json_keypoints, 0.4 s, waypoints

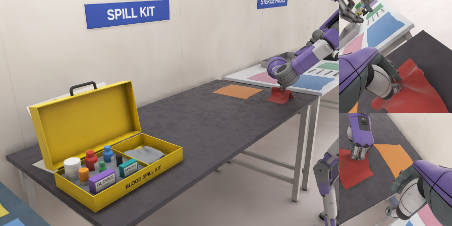R 380 -214 173, 1 1 -100, 83 56 1, 36, tips 15 22 124, 24 72 125, 6 73 125, -10 40 66. L 393 -1 66, 0 -2 -100, 0 100 -2, 0, tips 15 -43 122, 23 -56 124, 6 -56 124, -10 -43 56. Base. Camera -400 1898 649, 64 -69 -35, -74 -67 -4
{"right": {"points": [379.0, -215.0, 292.7, 356.6, -230.1, 172.5, 402.7, -198.6, 172.9], "thumb": [14.9, 21.6, 124.3], "index": [23.6, 72.1, 125.3], "middle": [6.0, 72.7, 125.0], "ring": [-9.9, 40.0, 65.6]}, "left": {"points": [393.0, 1.0, 185.9, 393.5, 9.0, 65.7, 393.4, -11.0, 66.1], "thumb": [14.8, -42.5, 122.2], "index": [22.7, -56.1, 124.3], "middle": [5.6, -55.6, 124.1], "ring": [-10.2, -43.2, 56.0]}, "base": [0.0, 0.0, 0.000]}

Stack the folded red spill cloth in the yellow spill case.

{"right": {"points": [379.1, -215.1, 292.3, 356.7, -230.2, 172.1, 402.7, -198.8, 172.5], "thumb": [15.0, 21.6, 124.3], "index": [23.6, 72.7, 125.3], "ring": [-9.9, 39.9, 65.5]}, "left": {"points": [383.5, 21.5, 288.5, 383.9, 29.4, 168.4, 383.8, 9.4, 168.7], "thumb": [18.1, -65.3, 111.1], "index": [20.9, -44.7, 119.7], "middle": [5.3, -44.6, 118.8], "ring": [-10.1, -42.4, 55.7]}, "base": [-0.1, -0.1, 0.000]}
